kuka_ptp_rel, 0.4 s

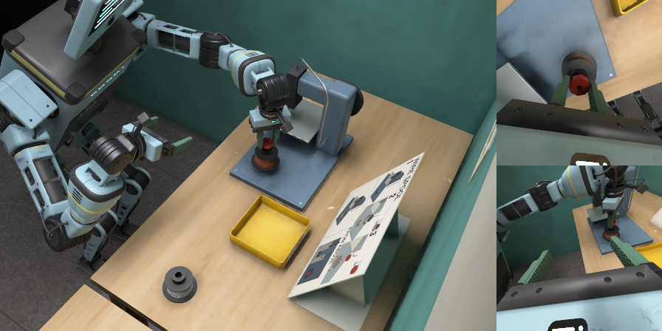R joints 80 28 -7 118 -84 88 -14, 476 -128 266, 18 92 -34, 98 -19 -1, 110. L joints 125 4 -75 41 -100 103 169, 669 90 122, 0 0 -100, -74 -67 0, 35. Torso joints 332. Base. Camera 1027 -904 1164, -26 62 -74, 90 43 4

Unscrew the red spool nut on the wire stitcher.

L: PTP_REL {A1 -0.02, A2 0.06, A3 0.05, A4 0.14, A5 -0.02, A6 0.00, A7 0.19}
L: GRIP(46.3)
